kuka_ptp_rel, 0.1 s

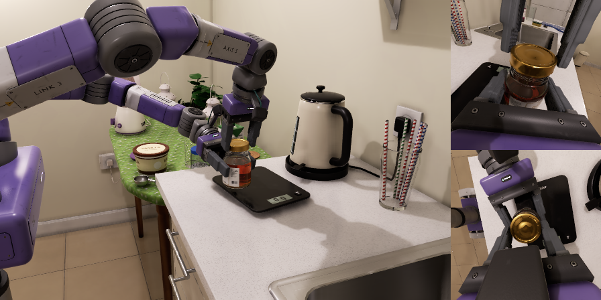R joints -1 63 25 54 -26 69 -72, 597 -12 145, -2 30 -95, 100 9 0, 58. L joints 39 84 57 76 -3 34 79, 598 -10 82, 26 -93 -26, -96 -27 0, 70. Torso joints 320. Camera 266 -827 453, 32 88 -35, 94 -34 0

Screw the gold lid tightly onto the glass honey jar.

R: PTP_REL {A1 0.01, A2 -0.04, A3 0.00, A4 0.07, A5 0.00, A6 -0.03, A7 0.02}
R: GRIP(40.0)
L: GRIP(48.1)
